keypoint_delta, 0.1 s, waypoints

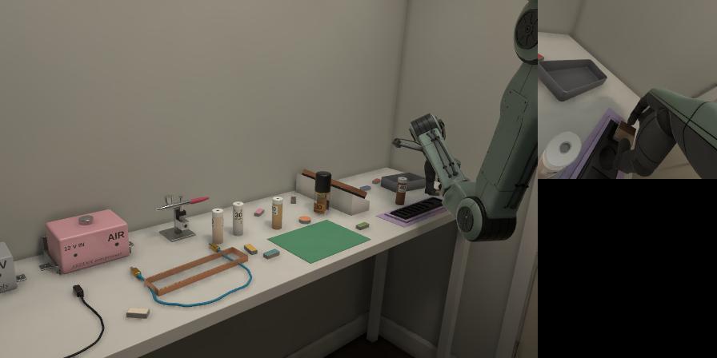R 546 454 1330, 10 99 1, 75 -9 66, 19, tips 23 29 130, 23 80 131, 8 54 76, -13 52 67. Base. Camera 1280, 1 31 95, 100 -3 0

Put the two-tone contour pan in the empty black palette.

R502518503511500505497500491t500506497i502492497m500500500r500500500 B500500500
